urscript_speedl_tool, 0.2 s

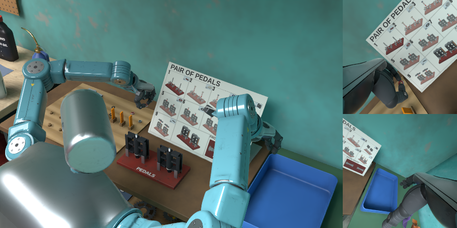R 221 706 757, 0 100 0, 83 0 56, 96, tips 15 -12 123, 21 106 124, 4 106 125. L -90 931 1278, 0 100 1, -63 1 -78, 4, tips 17 -33 107, 18 -59 108, 6 -45 64. Base. Camera 1067, 1 60 80, 100 -1 0

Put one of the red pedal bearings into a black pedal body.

speedl(in_tool([0.000, 0.000, 0.000, 0.00, 0.00, 0.00]), a=5) # right
rq_move(0) # right
set_thumb([0.000, 0.000, 0.000]) # right
set_index([0.000, 0.000, 0.000]) # right
set_middle([0.000, 0.000, 0.000]) # right
speedl(in_tool([0.197, 0.123, -0.001, -0.01, 0.01, 0.00]), a=5) # left
rq_move(255) # left
set_thumb([0.000, 0.000, 0.000]) # left
set_index([0.000, 0.000, 0.000]) # left
set_middle([0.000, 0.000, 0.000]) # left
set_base([0.000, 0.000, 0.00])
